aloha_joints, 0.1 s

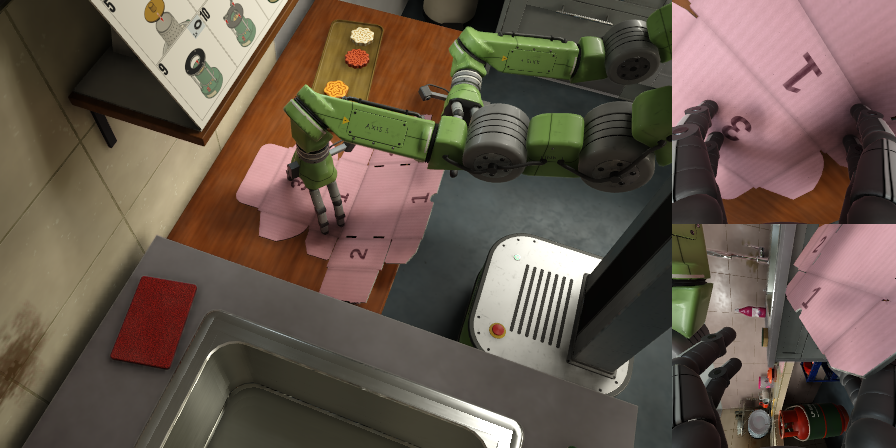R joints -15 -22 52 62 111 -101 115, 392 140 944, -15 97 -17, 18 -15 -97, 97, tips 18 -55 147, 18 58 146, -18 56 147, -18 -56 147. L joints 6 29 34 30 37 -114 -8, 631 260 835, 0 1 -100, -78 63 0, 126, tips 18 74 147, 18 -74 146, -18 -74 146, -18 74 147. Torso joints 713. Base. Camera 342 874 1831, 19 -49 -85, -93 -37 0
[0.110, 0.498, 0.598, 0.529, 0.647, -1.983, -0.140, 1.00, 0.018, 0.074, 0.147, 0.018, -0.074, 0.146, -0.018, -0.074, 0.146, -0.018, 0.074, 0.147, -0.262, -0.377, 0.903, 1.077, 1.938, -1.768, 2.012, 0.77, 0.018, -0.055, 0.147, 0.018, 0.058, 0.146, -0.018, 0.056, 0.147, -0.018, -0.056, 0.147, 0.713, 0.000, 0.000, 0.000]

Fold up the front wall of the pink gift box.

[0.113, 0.488, 0.590, 0.533, 0.644, -1.966, -0.144, 0.92, 0.019, 0.068, 0.148, 0.018, -0.068, 0.148, -0.018, -0.072, 0.147, -0.018, 0.074, 0.147, -0.252, -0.341, 0.942, 1.101, 1.928, -1.759, 2.012, 0.75, 0.018, -0.055, 0.147, 0.018, 0.055, 0.147, -0.018, 0.056, 0.146, -0.018, -0.055, 0.146, 0.713, 0.000, 0.000, 0.000]
